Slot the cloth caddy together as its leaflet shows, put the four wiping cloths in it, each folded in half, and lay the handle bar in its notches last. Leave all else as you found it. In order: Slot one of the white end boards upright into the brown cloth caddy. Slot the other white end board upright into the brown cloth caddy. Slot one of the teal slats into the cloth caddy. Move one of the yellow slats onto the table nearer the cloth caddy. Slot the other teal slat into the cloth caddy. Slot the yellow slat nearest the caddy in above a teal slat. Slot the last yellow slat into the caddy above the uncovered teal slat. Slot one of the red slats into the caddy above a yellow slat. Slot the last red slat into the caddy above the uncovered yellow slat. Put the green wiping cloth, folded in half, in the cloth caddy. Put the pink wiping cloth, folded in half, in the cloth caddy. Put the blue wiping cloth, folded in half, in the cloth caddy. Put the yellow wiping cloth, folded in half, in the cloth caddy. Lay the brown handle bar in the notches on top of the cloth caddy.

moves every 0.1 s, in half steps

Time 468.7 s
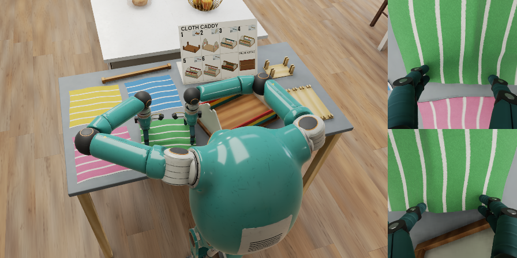C550 R511801494500600500483500599100t500441645i512558647m488558647e585735508 L462801487500600501514501401114t500577643i512446652m488446652e423731424

Lt500496501i500518501m500518501
Lt500494501i500518500m500518500
Lt500493502i500518499m500518499
Lt500491501i500517498m500517498
Lt500489501i500517497m500517497
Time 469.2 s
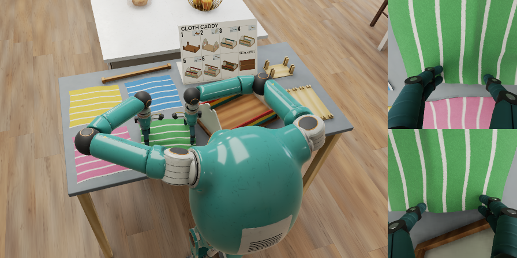C550 R511801494500600500483500599100t500441645i512558647m488558647e585735508 L462801487500600501514501401074t500567645i512476652m488476652e423731424

Lt500490500i500516496m500516496
Ri500491500m500492500 Li500513496m500513496
Ri500483501m500483501 Lm500509497
Ri500484501 Li500504498
Ri500488502m500488502 Lm500502499
